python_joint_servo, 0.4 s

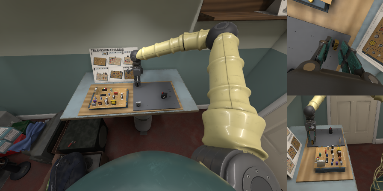R joints 116 43 48 96 -72 -66 -28, 792 -284 64, 0 1 -100, 94 -35 0, 31. Torso joints 579. Camera 124 -35 629, 63 -29 -72, -42 -91 0
arm.servo_j([2.022, 0.752, 0.846, 1.671, -1.254, -1.152, -0.480])
arm.gripper.move(0.031)
torso.move(0.579)

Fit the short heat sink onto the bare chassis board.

arm.servo_j([1.994, 0.751, 0.843, 1.669, -1.274, -1.129, -0.473])
